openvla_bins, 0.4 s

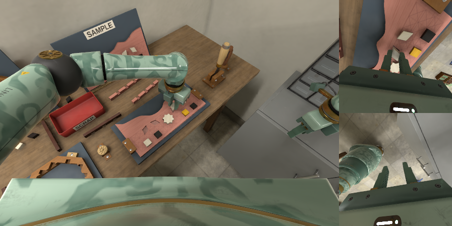R 431 63 508, 0 51 86, 95 -26 16, 38. L 16 -34 630, 0 49 87, 82 49 -28, 20. Base. Head 0 60. Camera 585, 0 -50 -87

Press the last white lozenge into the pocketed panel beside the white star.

128 128 128 128 128 128 90 127 128 128 128 128 128 0 128 128 128 128 128
